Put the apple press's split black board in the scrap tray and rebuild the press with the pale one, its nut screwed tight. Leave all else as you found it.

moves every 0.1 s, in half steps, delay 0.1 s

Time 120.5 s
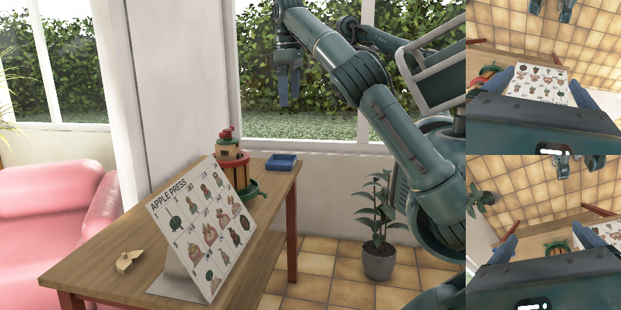C518 R591559562501600500462500408110e657538562 L534547489500600501462501407110e557527426

hold
R500496500 L500496500
R500488500e500488500 L500488500e500488500
R500478500e500476500 L500478500e499474499
R500466500e501466501 L500466500e499464499
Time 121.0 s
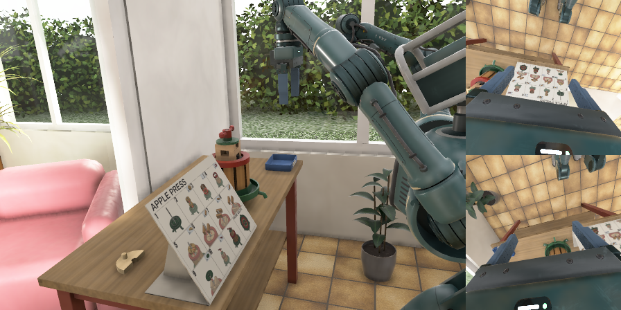C518 R591556562501600500462500408110e657535562 L534545489500600501462501407110e557525427

R500456500e499458499 L500456500e501460501
R500448500e497454497 L500448500e509456508
R500450500e497454497 L500450500e510456507
R500458500e500458500 L500456500e503458503
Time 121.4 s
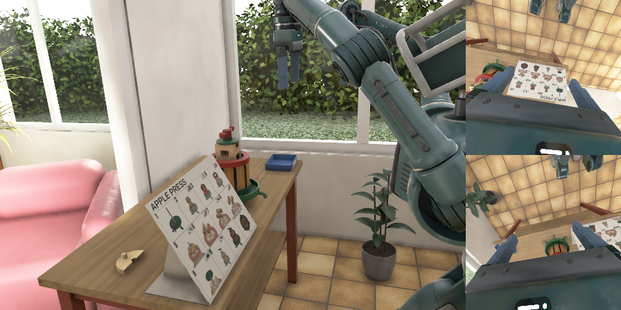C518 R591545562501600500462500408110e657525561 L534534489500600501462501407110e558515428

R500462500e500460500 L500460500e499460499
R500460500e500460500 L500460500e500460500
R500458500e500458500 L500460500e501458501
R500458500e500458500 L500460500e501458501
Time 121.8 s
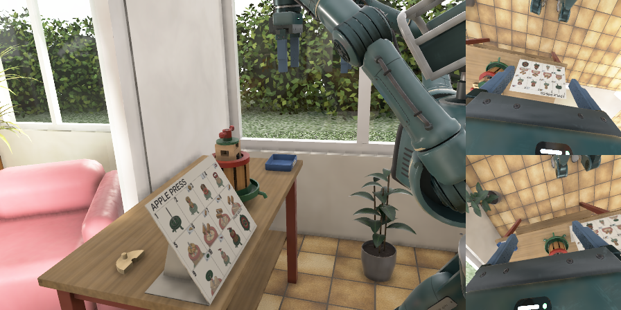C518 R591536562501600500462500408110e657516561 L534525489500600501462501407110e558506428

R500462500e501460501 L500462500e496460499
R500462500e501460501 L500462500e496462499
R500462500e500460500 L500462500e497460500
R500458500e500460500 L500458500e503458503
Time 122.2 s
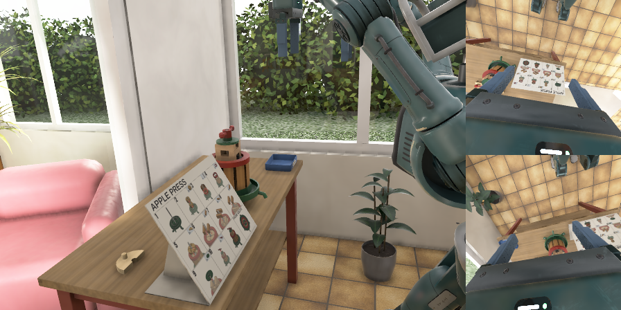C518 R591527562501600500462500408110e657507561 L534516489500600500462501407110e558497428

R500458500e500460500 L500458500e503458503
R500460500e500460500 L500460500e500460500
R500464500e500462500 L500464500e496462499
R500464500e501462501 L500462500e496462499
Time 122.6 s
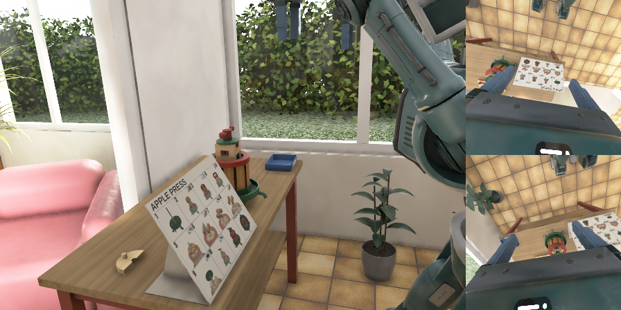C518 R591518562501600500462500408110e657498561 L534507489500600501462501407110e558489428

R500468500e503464503 L500466500e491462494
R500476500e503470506 L500476500e491466492
R500488500e503484503 Le496480493
hold
